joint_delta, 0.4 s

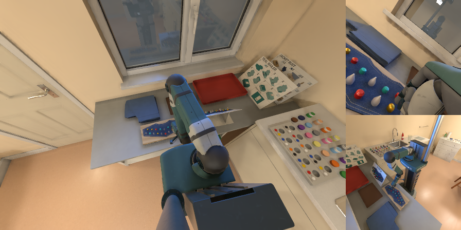R joints -12 73 141 -87 7, 383 91 62, 26 13 -96, 96 11 27, 0, tips 21 44 80, 17 48 125, 6 43 74. Torso joints 778. Base. Camera 6 159 933, 50 -9 -86, -19 -98 0

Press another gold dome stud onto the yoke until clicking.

R501540464497499500t501500500i500501500m500500501 B500500500
